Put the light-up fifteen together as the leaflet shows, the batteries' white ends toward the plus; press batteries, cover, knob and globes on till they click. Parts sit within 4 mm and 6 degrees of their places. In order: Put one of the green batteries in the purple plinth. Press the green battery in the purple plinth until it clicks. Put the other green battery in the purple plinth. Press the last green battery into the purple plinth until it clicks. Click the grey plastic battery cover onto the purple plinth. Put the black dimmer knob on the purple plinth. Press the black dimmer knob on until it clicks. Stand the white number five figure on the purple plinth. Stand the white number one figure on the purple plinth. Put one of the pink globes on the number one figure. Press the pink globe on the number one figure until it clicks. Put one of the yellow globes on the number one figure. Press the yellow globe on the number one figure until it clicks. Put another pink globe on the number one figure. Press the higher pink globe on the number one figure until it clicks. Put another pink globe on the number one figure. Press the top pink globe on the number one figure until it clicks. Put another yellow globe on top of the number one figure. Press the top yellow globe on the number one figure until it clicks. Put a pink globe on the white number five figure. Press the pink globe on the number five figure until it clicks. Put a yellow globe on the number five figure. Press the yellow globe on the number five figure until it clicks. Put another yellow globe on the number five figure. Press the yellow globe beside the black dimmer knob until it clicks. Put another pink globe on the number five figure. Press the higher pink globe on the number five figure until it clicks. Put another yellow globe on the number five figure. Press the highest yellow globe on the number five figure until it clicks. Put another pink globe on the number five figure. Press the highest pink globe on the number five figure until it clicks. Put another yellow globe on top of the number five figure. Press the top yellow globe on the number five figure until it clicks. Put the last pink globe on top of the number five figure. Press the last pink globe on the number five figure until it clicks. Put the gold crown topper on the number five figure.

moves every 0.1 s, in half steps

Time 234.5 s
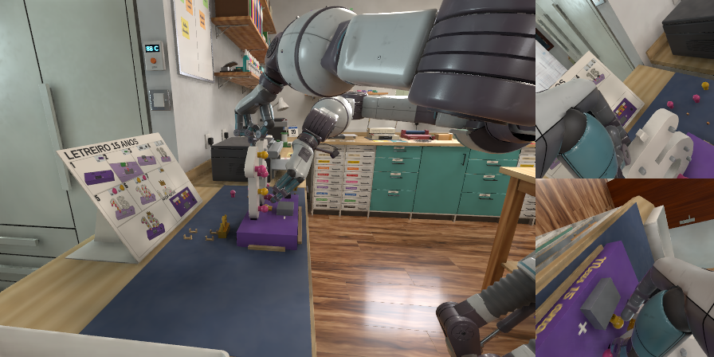C515 R505561436438577516484507402016t521532653i523582655m509554593e597499550 L490526442499600499584500446000t530445600i526440654m508445593e553487320

R492508473486496516500t500502500i500501500m500501500
R497506478492496513500t500501500i500501500
R498504488495496507500m500500501 Li500501500
hold
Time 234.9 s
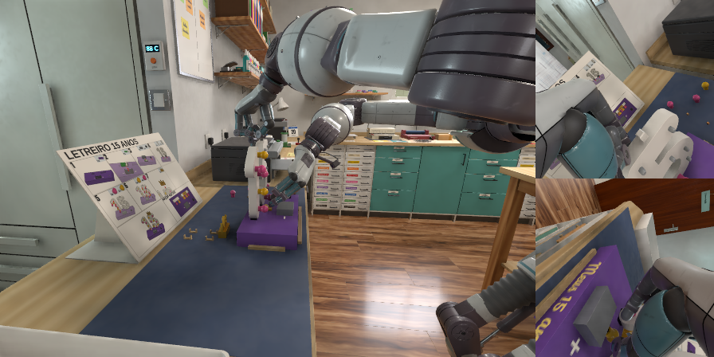C515 R504563432431572509487499401015t521534653i523582655m509555593e597504551 L490525442499600499584500446000t530446600i526440654m508445593e553487320

hold
hold
R496504501500500502500
R492510501
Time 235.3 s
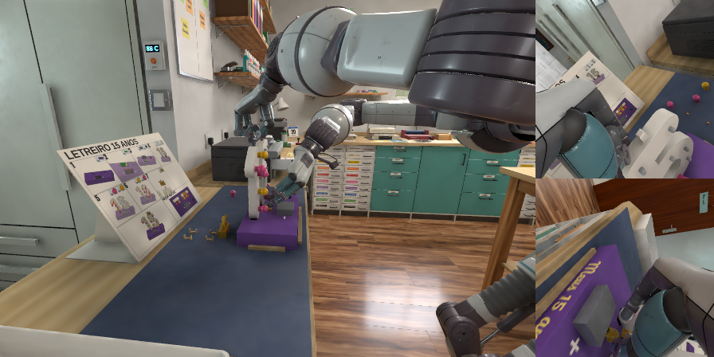C515 R503563432431572508487499401015t521534653i523582655m509554593e597505551 L490525442499600499584500446000t530445600i526440654m508445593e553487320

R486516504502502502500
R484518504
R486518502500500502500
R488514502
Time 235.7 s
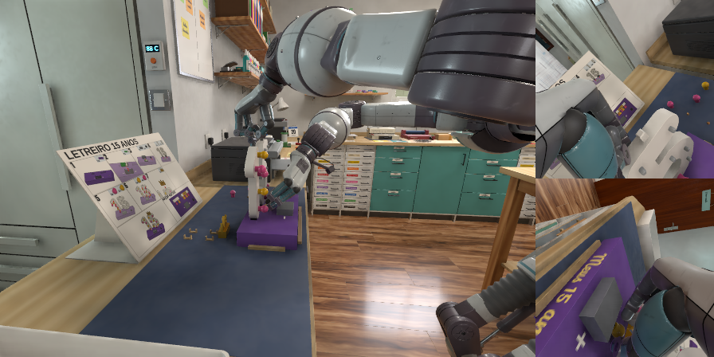C515 R500567432430571509486499401015t521534653i523582655m509554593e596507550 L490526442499600499584500446000t530445600i526440654m508445593e553487320

R492510501
R494506501
hold
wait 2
R500502500t500503500i500497500
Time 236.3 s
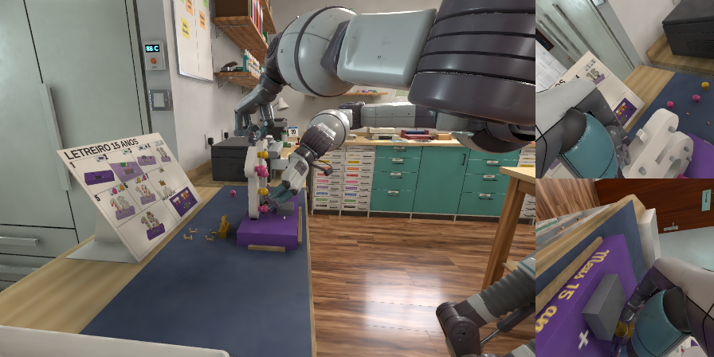C515 R499568433430571509486499401015t521534653i523582655m509554593e596508550 L490525442499600499584500446000t530445600i526440654m508445593e553487320

R500504500t500505500i500495500
hold
Rt500504500i501495500
Rt500503500i501494500
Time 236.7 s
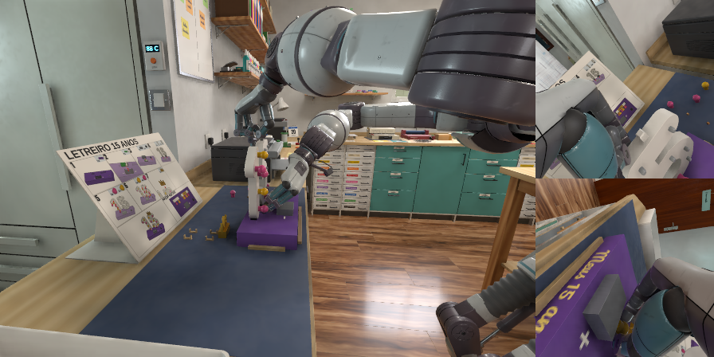C515 R499568432430571509486499401008t522538653i523578655m509554593e596509549 L490525442499600499584500446000t530445600i526440654m508445593e553487320

Rt500503500i501494500
R502496502t500499500i501498499 Li500501500
R504490501t500504499i501494498m500500499
R514478498t501509497i501492497m500499496
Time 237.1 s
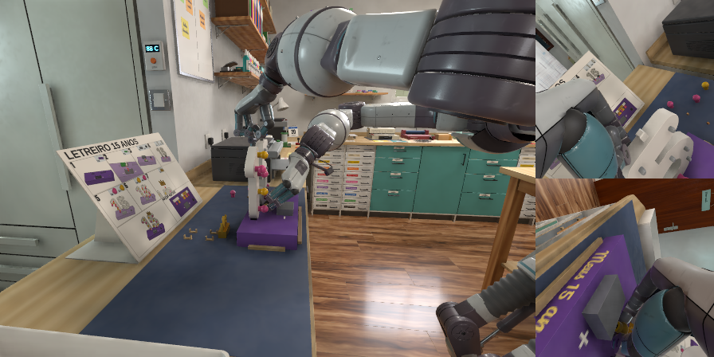C515 R500567433430571509486499401006t521538653i524575655m509554593e596508550 L490526442499600499584500446000t530445600i526440654m508445593e553487320

R526468496t501507498i500495499
R534460495i500496499m500500496e512474512 Li500501500
R538458499t501505499m500500496 Li500501500
R546460514502494498500m500500496 Li500501500
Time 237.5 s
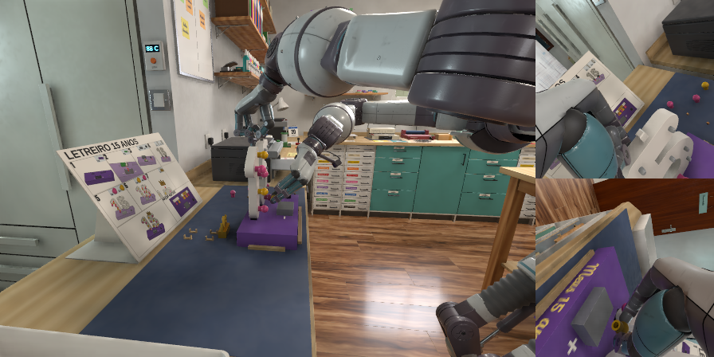C515 R506559432430571509486499401005t521540653i524575655m509554588e599504552 L490526442499600499584500446000t530446600i526440654m508445593e553488320

R551466531501484496500m500500496 L500500500i500501500
R539482547503476493500t501506499i501494499m500500496
R520496554503474492500t501507498i501493498m500500496
R508502555503472492500t501508498i501492498m500500496
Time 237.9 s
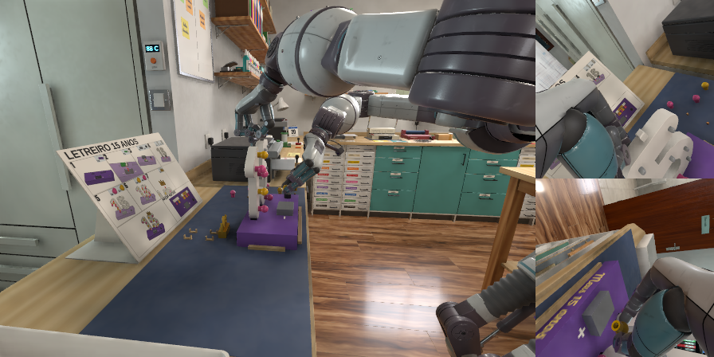C515 R515555440431573500501502400005t521540653i524575655m509554583e609495560 L491525442499600499584501446000t530446600i526440654m508445593e553488320

R506504556503472492500t502510497i502491497
R502502558505468489500t502512497i502490497m500501498e532526524
R499500561505466489500m500501498e523556519
R495500561503464490500t502511497i501490497e516568514
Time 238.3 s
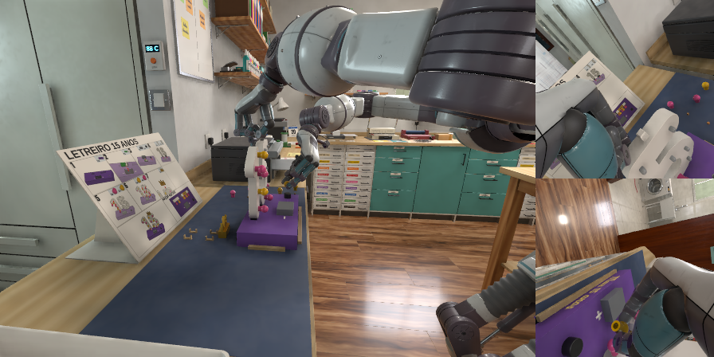C515 R516555452437577487524504403004t521540653i524574655m509555580e616498565 L490525442499600500584501446000t530446600i526440654m508445593e553487320

R493502566505462489500m500501499e507566505
R484500585506452487500e493556495
R476500604508442487500e471534482
R468504614506440485500e453514470
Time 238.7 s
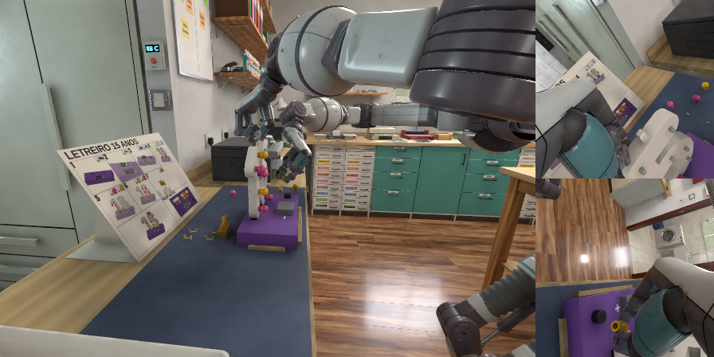C515 R514555469451582470556504418004t521540653i524574655m509556579e615510565 L491526442499600499584501446000t530446600i526440654m508445593e553487320

R459510611508444485500e435502457
R455532595508452487500e428506448
R454558575507460489500e429514443
R457574555507472491500e442518448
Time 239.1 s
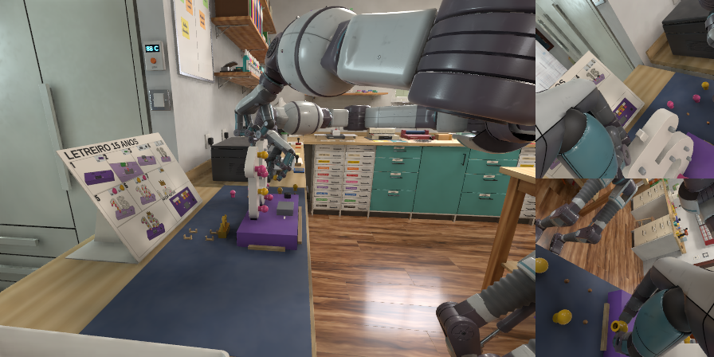C515 R507562489471586458583500444004t521540653i524574655m509556579e603512555 L490525442499600499584500446000t530446600i526440654m508445593e553487320

R467578537507484495500e451524456
R482562519506492497500e474524473
R493536507e490512489
R500516502
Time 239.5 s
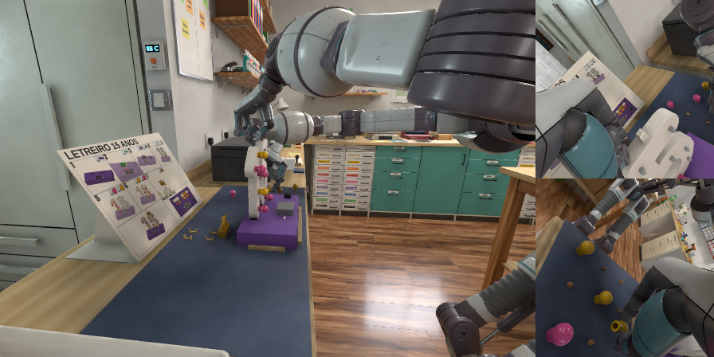C515 R503573494477588457587499451004t521540653i524574655m509556579e596516549 L490526442499600499584500446000t530446600i526440654m508445593e553487320

Rt503508498i501493498
Rt502505499i500496499
R498502500m500500501
Rm500500502
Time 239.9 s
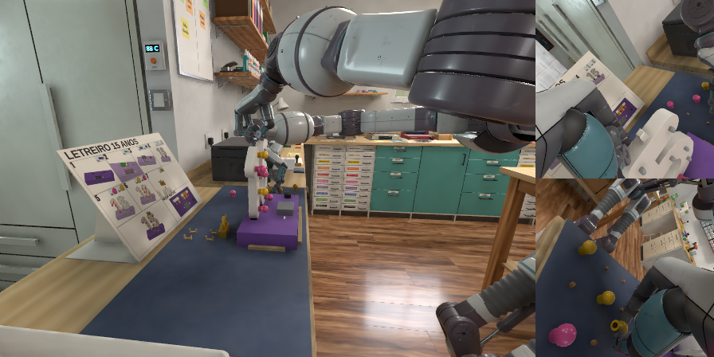C515 R503575494477588458587499450005t522540653i524575655m509556579e596516549 L490525442499600499584500446000t530446600i526440654m508445593e553487320

R498508500
R500512498
R498514498
R498514498
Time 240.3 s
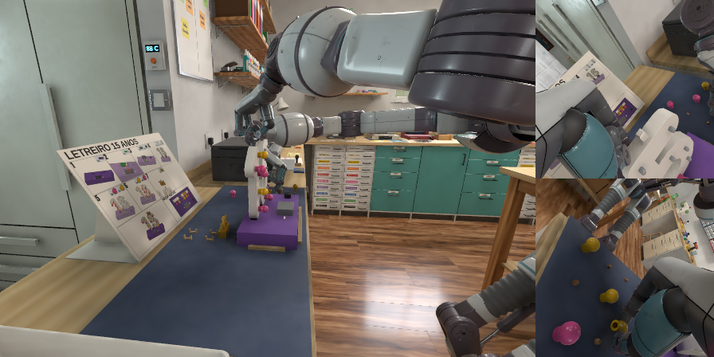C515 R502577494477588458587499450005t522540653i524575655m509556581e596517549 L490526442499600499584500446000t530446600i526440654m508445593e553487320

hold
hold
R498502500t501504499i501496499
Rt500501500i500499500
Rt500499500i500501500
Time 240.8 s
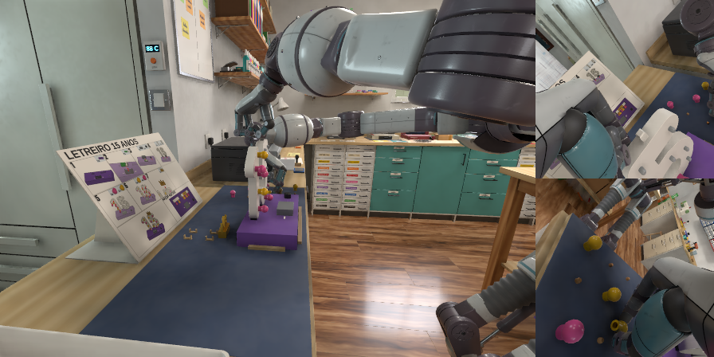C515 R502578494477588458587499450005t522540653i524575655m509556581e596518548 L491525442499600499584500446000t530446600i526440654m508445593e553487320

hold
Rt500499500i500501500
Rt500499500i500502500
Rt500497500i499504500
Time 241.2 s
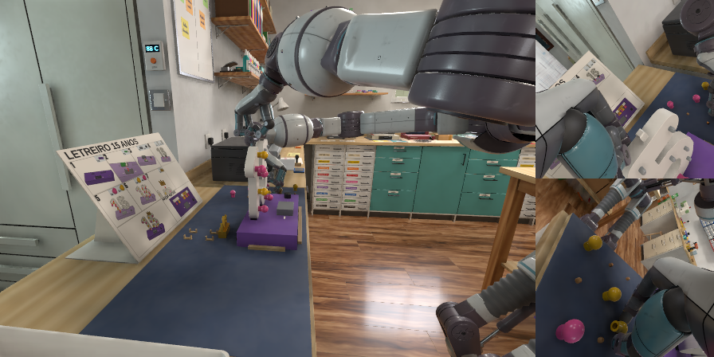C515 R502578494477588458587499450008t522538653i524576655m509556581e596518548 L490526442499600499584500446000t530446600i526440654m508445593e553487320

Rt500494500i499509500m500500502
Ri499510500m500501504
Rt500497500i499510500m500499508
R500496500m500500505
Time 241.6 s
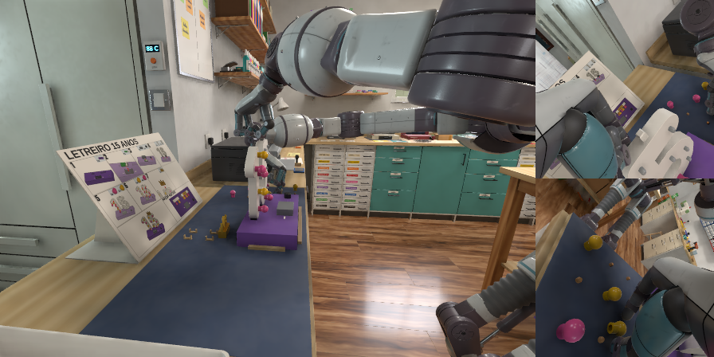C515 R502578494477588458587499450017t522533653i523583654m509556583e595518548 L490526442499600499584500446000t530446600i526440654m508445593e553487320

R500466500
R500440500t500504500i500498500m500499505e505474505
R502452500t500509499i501492499m500499502e501474504
R502484500t499500500i500498500m500499505
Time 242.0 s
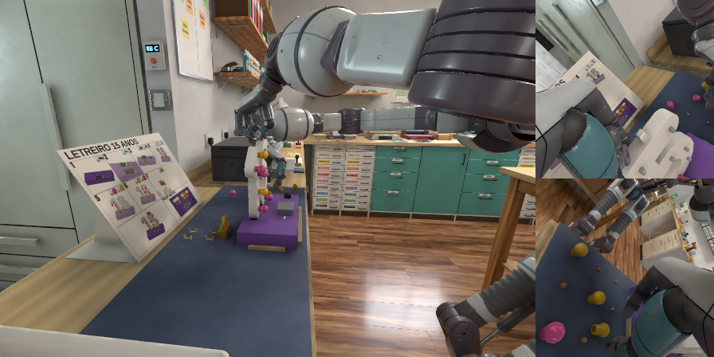C515 R502569494477588459587500450013t522536653i523585654m509554591e596514549 L491525442499600499584500446000t530446600i526440654m508445593e553487320

Rt500498500i500501500
Ri500501501
Rt500498500
hold
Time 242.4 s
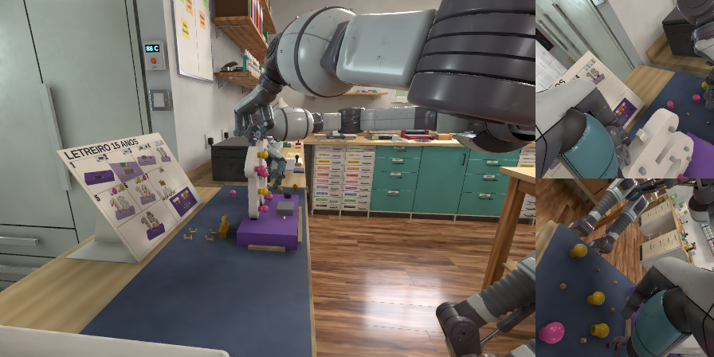C515 R502569494477588458587499450015t522534653i523584655m509554593e596514549 L490526442499600499584500446000t530446600i526440654m508445593e553487320

R502488500500510502500
R502468498500526502500
R504460497501546504500
R507466495501566506500e580486565
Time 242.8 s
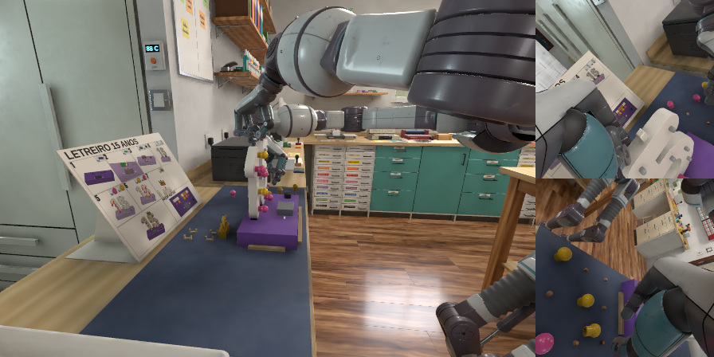C515 R502564493469588464576501435015t521533653i523583655m509554593e602512555 L490526442499600500584500446000t530446600i526440654m508445593e553487320

R510482497499580506500e591482570
R507490495499584508500
R505496493499580508500
R503500493499574508500e564480537
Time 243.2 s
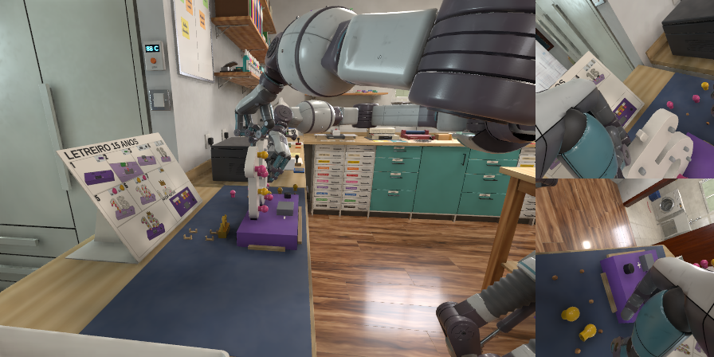C515 R502562494451587491527505404015t521533653i523583655m509554593e619509567 L491525442499600499584500446000t530446600i526440654m508445593e553487320

R501500494499570506500
R501498494499562506500
R503498493499556506500
R501498494499552506500
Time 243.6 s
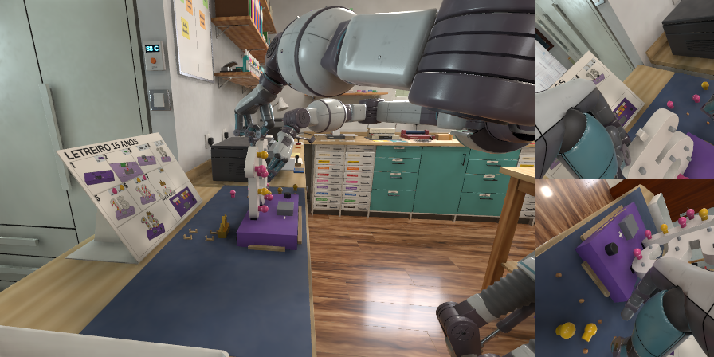C515 R502562494450585515480506402015t521533653i523583655m509554593e626503571 L490526442499600499584500446000t530446600i526440654m508445593e553487320

R499498494501552506500e500494500
R497500494501552506500e493522497
R497500492501554508500e485546492
R495498495503564508500e469554482
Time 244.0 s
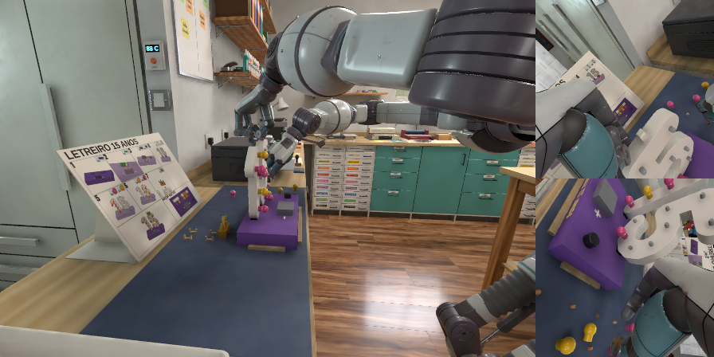C515 R502562494457584534444505417015t521533653i523583655m509554593e625507570 L490525442499600499584500446000t530446600i526440654m508445593e553487320

R495498497503574508500
R491496495503580510500
R491500495503584510500
R491508495503584508500e410514436
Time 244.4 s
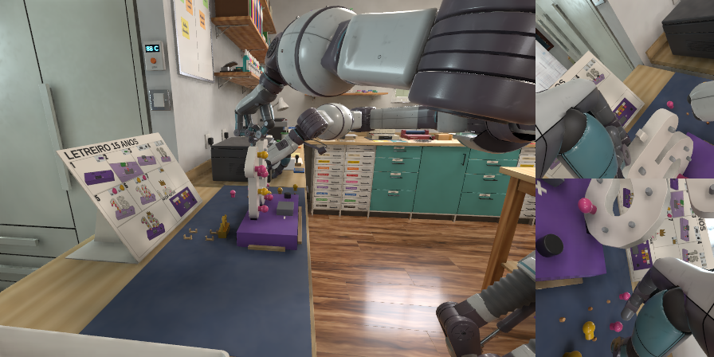C515 R502562494479582553408502460015t521533653i523583655m509554593e612514562 L491526442499600499584500446000t530446600i526440654m508445593e553487320

R492524497505580507500e409516428
R494538499505558505500e436522444
R498544498504526501500
R500532500
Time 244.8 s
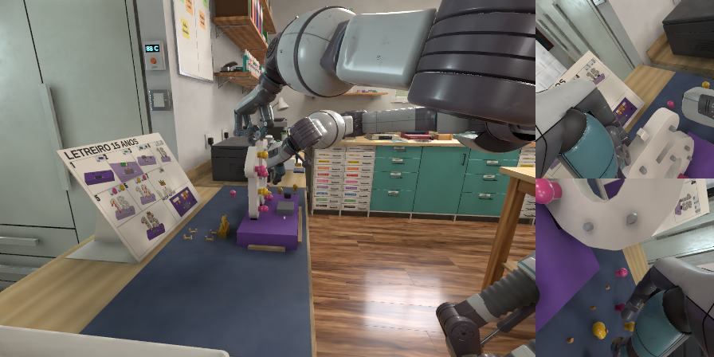C515 R502569494500581559400499500015t521533653i523583655m509554593e600518552 L490526442499600499584500446000t530446600i526440654m508445593e553487320

hold
hold
hold
R500518498500498500500
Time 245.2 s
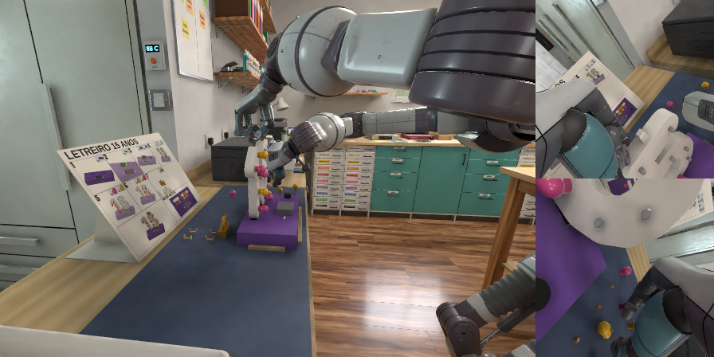C515 R502570494500580559400499500015t521533653i523583655m509554593e599519552 L490526442499600499584500446000t530446600i526440654m508445593e553487320

R500534498500496500500
R500540500
R500532500
R500522500
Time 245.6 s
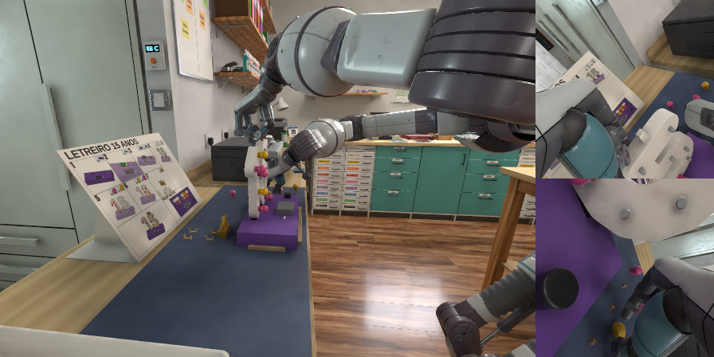C515 R501577494499580560400499498015t521533653i523583655m509554593e600523552 L490526442499600499584500446000t530446600i526440654m508445593e553487320

hold
hold
hold
hold
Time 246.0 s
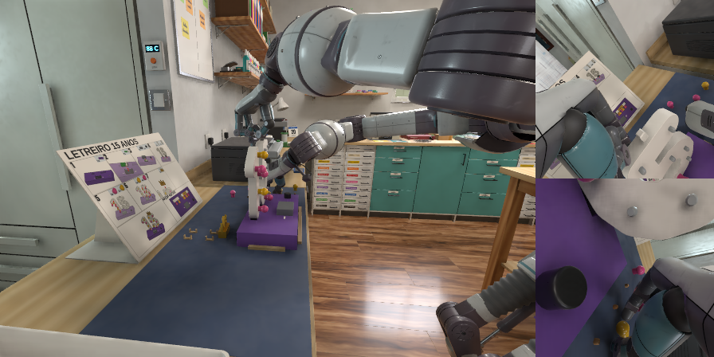C515 R502578493498580560400499498015t521533653i523583655m509554593e600523551 L491525442499600499584500446000t530446600i526440654m508445593e553487320

hold
Ri499500500
R500502500t500502500i500497500
Rt500504500i500495500
R500504500
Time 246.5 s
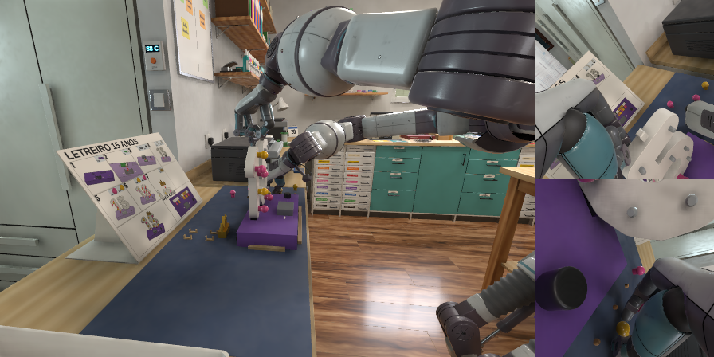C515 R501578493498580560400499498012t521536653i523582655m509554593e600523551 L490526442499600499584500446000t530446600i526440654m508445593e553487320

Rt500504500i501493500
R502504500500500498500t500503500i501493499
Rt500503500i501492499
R502502502t500503500i502490499e498492500
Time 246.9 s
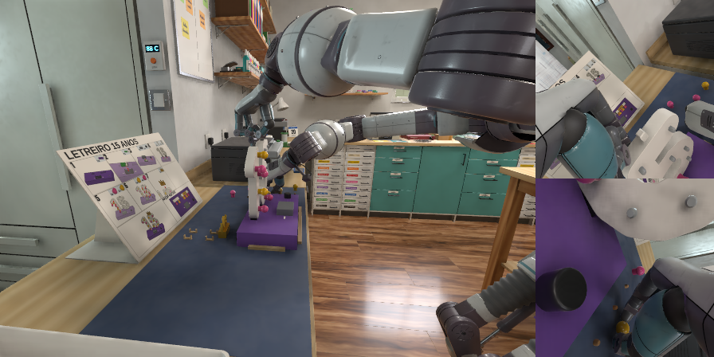C515 R501578493498580560400499498007t522540653i523580656m509554593e600523551 L490526442499600499584500446000t530446600i526440654m508445593e553487320

R502490502t499503500i501491499
R504472499500498498500t500501500
R511446494500496500500t501506498i501495498m500500499
R533428487502488502500t502512497i502490497m500499496e517466520
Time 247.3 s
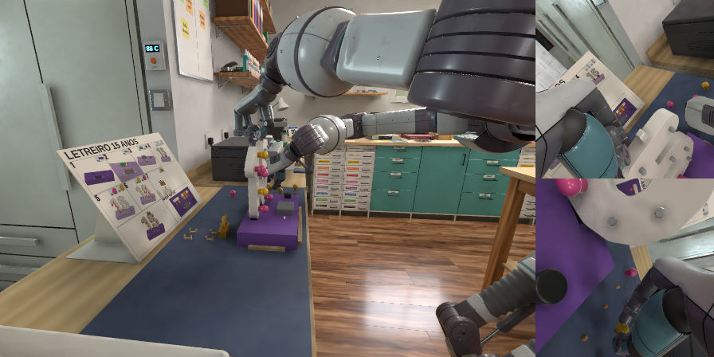C515 R503570493497580560400499496005t521539653i524574655m509554593e600520553 L490526442499600499584500446000t530446600i526440654m508445593e553487320

R563416475503476504500t502513496i502489496e533458532
R589422457505462503500t501510497i501490497m500499496e549462544
R601442441507446505500t501511497i501489497m500500496e559474546
R593466426509432507500t502512496i502487496m500500496e560482542
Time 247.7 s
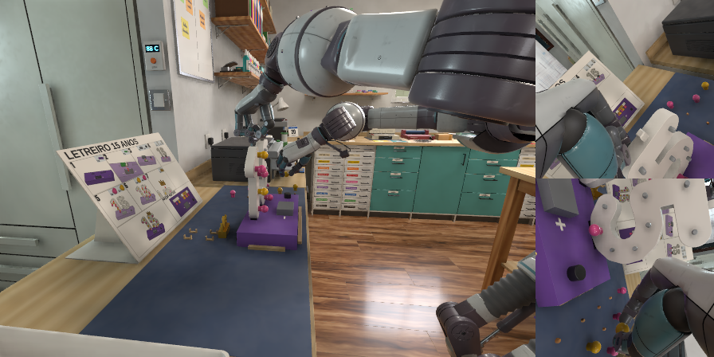C515 R521555482473577558407496463003t521540653i524574655m509554587e610512561 L491525442499600500584500446000t530446600i526440654m508445593e553487320

R571488413509424507500t502514496i503486495m500500496
R541500401509422505500t502515496i502485495m500500496
R507506390509420505500i502486495m500500496e507496505
R476510384507422507500m500500496e485494492
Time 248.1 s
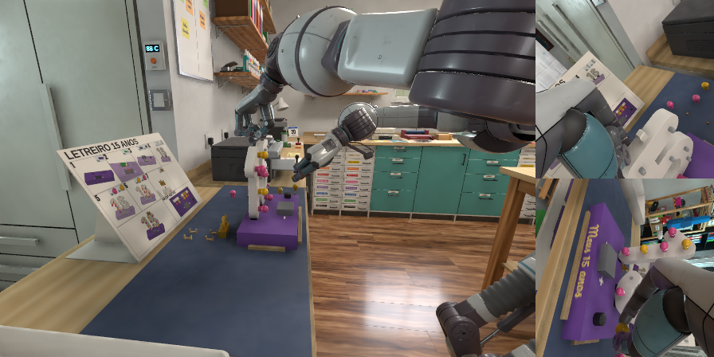C515 R525555460441570539442497418003t522540653i524574655m509554582e616511565 L491525442499600499584500446000t530446600i526440654m508445593e553487320

R454516387507428505500
R439522398505436505500m500501497
R428524417503448506500
R429524443503462504500
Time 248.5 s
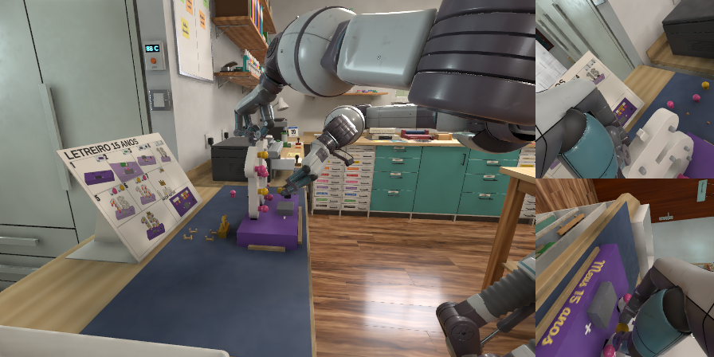C515 R514558440427566517477500403003t522541653i524574655m509555579e607511559 L490526442499600499584500446000t530446600i526440654m508445593e553487320

R446514473500480502500e471484478
R467506495498492500500
hold
R496502501t502511497i501490497m500501499
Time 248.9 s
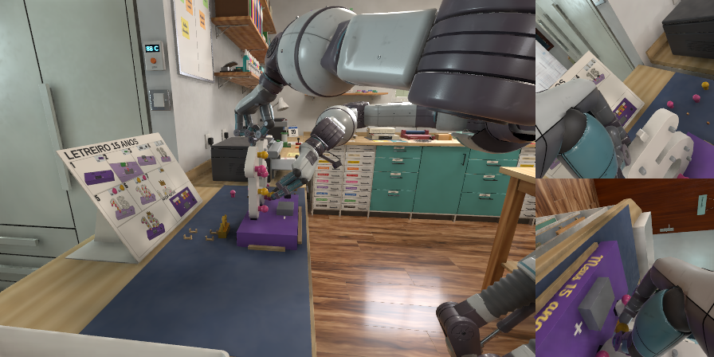C515 R506560437426566510486500401003t522540653i524574655m509555579e603508556 L491525442499600499584500446000t530446600i526440654m508445593e553487320

Rt502507498i501495498
hold
hold
R500500502500494502500t501506498
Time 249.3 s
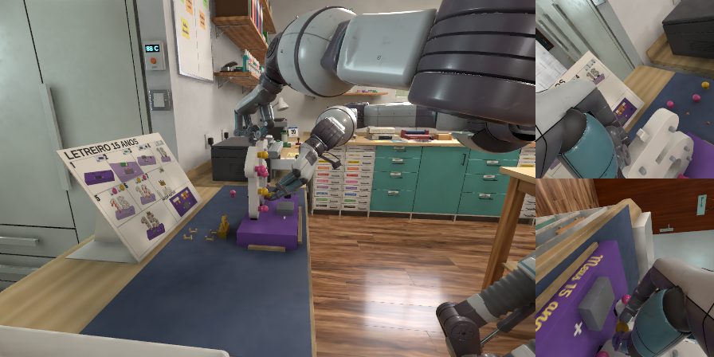C515 R505560437425566510487500401004t522541653i524575655m509556578e602508555 L490526442499600499584500446000t530446600i526440654m508445593e553487320

R500500502501486506500
R501500504501484508500
R501500504501484506500
hold
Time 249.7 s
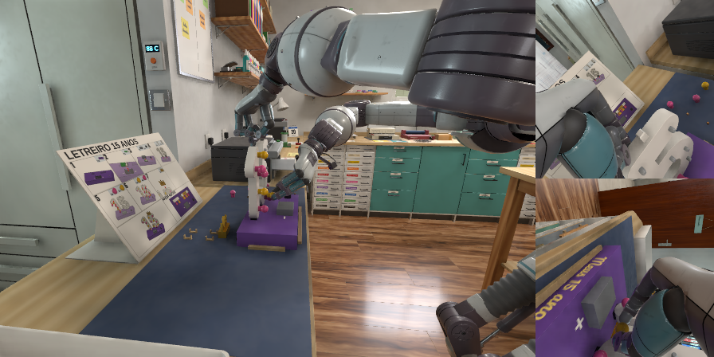C515 R505560437422562502498500400005t522540653i524575655m509556578e605506557 L490526442499600499584500446000t530446600i526440654m508445593e553487320

hold
R500502500500500500500
hold
hold
R498498502
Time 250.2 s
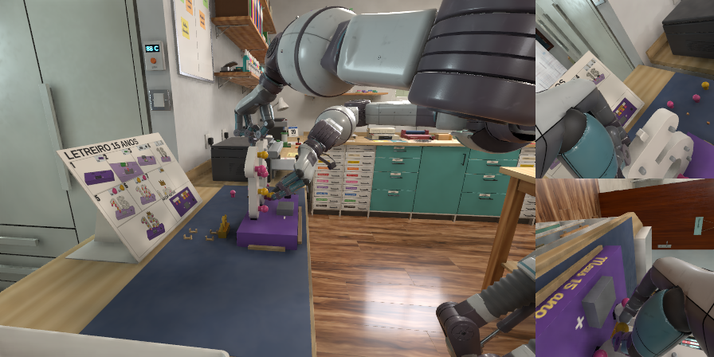C515 R505560437422562502498500400005t522540653i524575655m509556578e605506557 L490526442499600499584500446000t530446600i526440654m508445593e553487320

R496498503
R492500501
R490500501
R490500501
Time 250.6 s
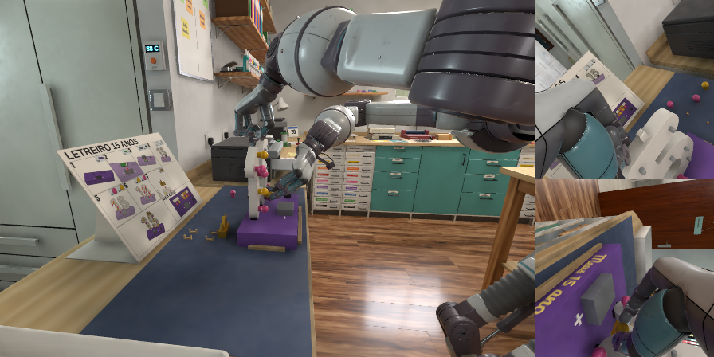C515 R504560437422562502498500400005t522540653i524575655m509556578e604505557 L490526442499600499584500446000t530446600i526440654m508445593e553487320

R490500501
hold
hold
hold
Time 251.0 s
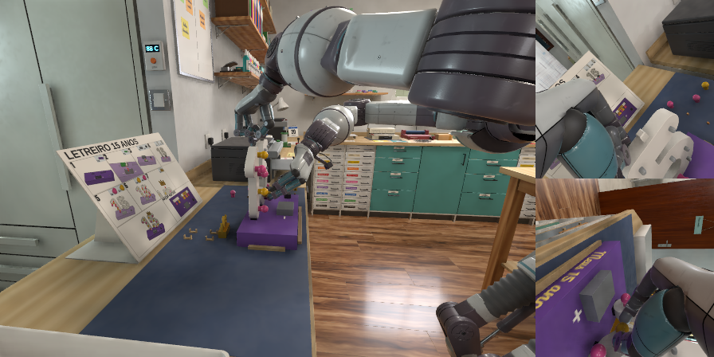C515 R503560438422562502498500400005t522540653i524575655m509556578e604505557 L490526442499600499584500446000t530446600i526440654m508445593e553487320

R498500500
R496500503
R496500503
hold
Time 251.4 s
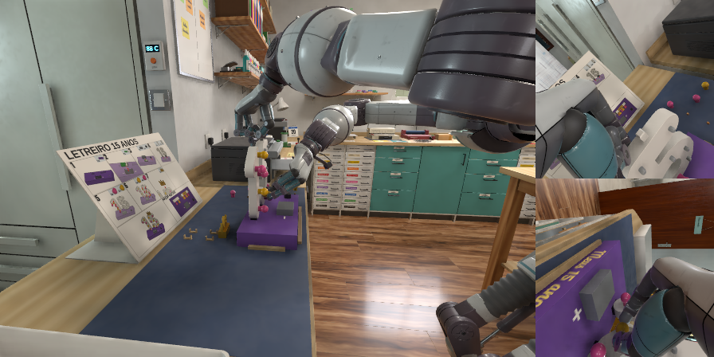C515 R502560438422562501498500400005t522540653i524575655m509556578e604505557 L490526442499600499584500446000t530446600i526440654m508445593e553487320

R498500500
Rt501508498i501492498m500500501
Rt501505499i501495499
Rt500502500i500499500m499500500
Rt500499500i500501500m500500499
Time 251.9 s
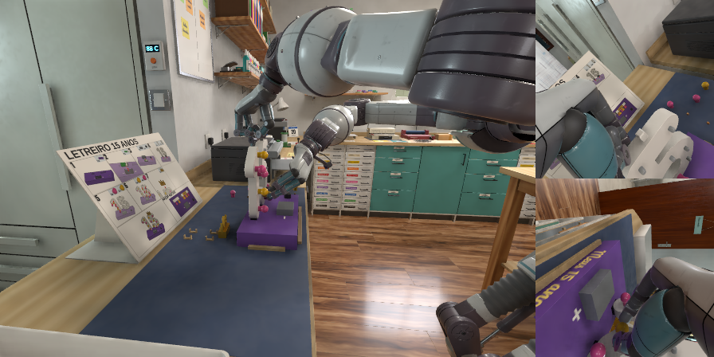C515 R502560438422562501498500400005t522540653i524575655m509556579e604505557 L490526442499600499584500446000t530446600i526440654m508445593e553487320

R498500500
Rt500499500i500501500
Rt500499500i500501500
Rt500497500i499503500
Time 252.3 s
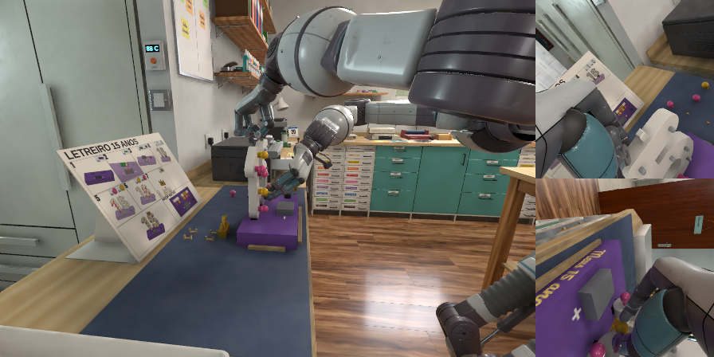C515 R502560438422562502498500400008t522538653i524577655m509556578e604505557 L490526442499600499584500446000t530446600i526440654m508445593e553487320

Rt500496500i499504500
hold
Rm500499506
R504500499t500499500i500501500m500498509
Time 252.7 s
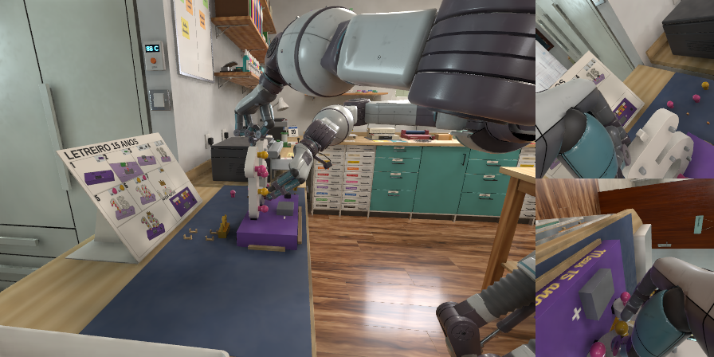C515 R502560438422562502498500400013t522535653i523581655m509555581e604505557 L490526442499600499584500446000t530446600i526440654m508445593e553487320

R522500497500500502500m500499511
R539500492501500506500m499500508
R537506487501504518500m499501506
R520508481501508532500t499500501
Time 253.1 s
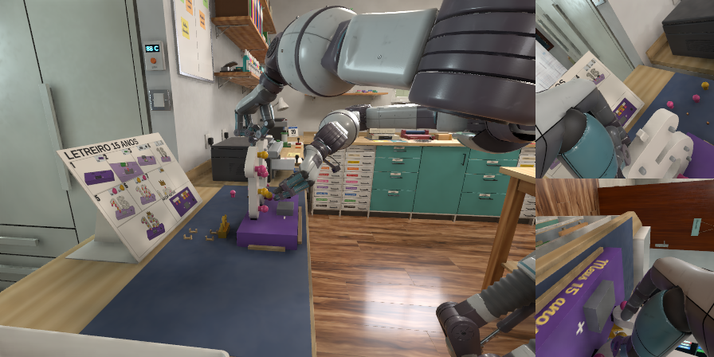C515 R508560436417555503496500400013t522535653i523582655m508554591e607511559 L491525442499600499584500446000t530446600i526440654m508445593e553487320

R507510479501510538500m500500502
R503508475502510544500m500500501
R500510474503510548500e513622476
R503508477502510546500e514612474
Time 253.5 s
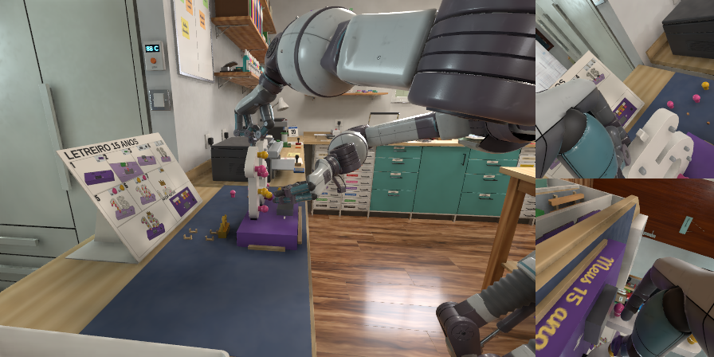C515 R508561432404527511489500401013t521535654i523582655m508554592e609535556 L490526442499600499584500446000t530446600i526440654m508445593e553487320

R502504488502508528500
hold
R500500500501500504500
hold
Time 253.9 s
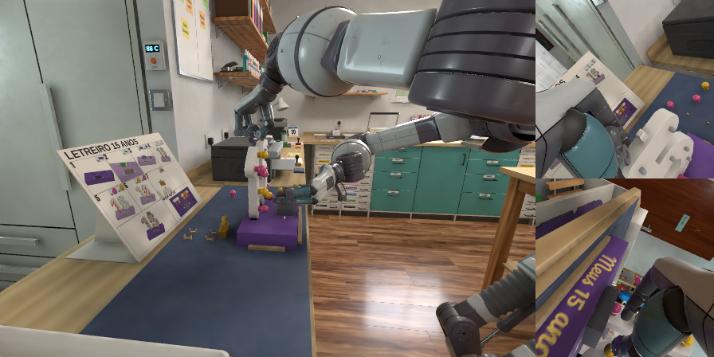C515 R508561431403519513487500401013t521535654i523582655m508554592e610544553 L490525442499600499584500446000t530446600i526440654m508445593e553487320

hold
R492504501
R484506502
R480504503
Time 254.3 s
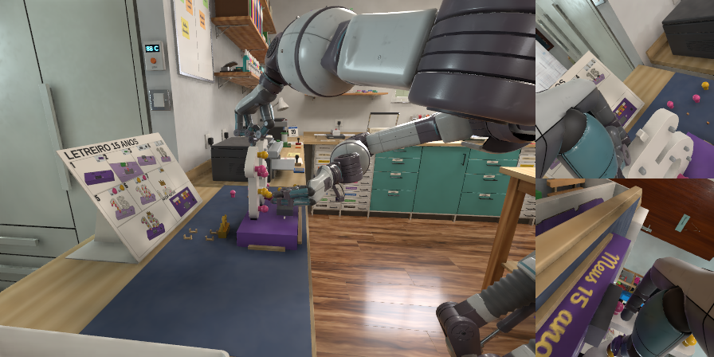C515 R506562431403519513487500401013t521534654i523582655m508554592e610544553 L490526442499600499584500446000t530446600i526440654m508445593e553487320

R482502503
R480500503t501500499
R474500504
hold
